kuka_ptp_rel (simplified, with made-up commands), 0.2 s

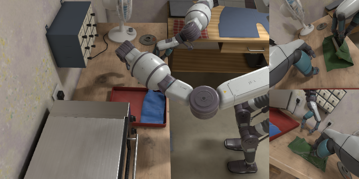R joints 88 52 -77 127 19 -75 75, 691 -128 902, 26 1 -96, 96 5 26, 0, tips 20 51 154, 32 63 155, 6 62 154. L joints 98 21 -68 69 89 -69 -32, 848 -31 903, -8 3 -100, -28 96 6, 45, tips 21 -26 153, 30 -91 155, 6 -91 155. Torso joints 436. Base. Camera 700 984 1855, 9 -67 -74, -100 -9 -4

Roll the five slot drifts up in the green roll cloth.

R: PTP_REL {A1 -2.03, A2 1.18, A3 -1.33, A4 2.55, A5 -8.45, A6 0.48, A7 3.55}
L: PTP_REL {A1 -0.17, A2 -2.37, A3 0.36, A4 -2.45, A5 1.13, A6 -0.50, A7 -5.54}
L: GRIP(44.6)
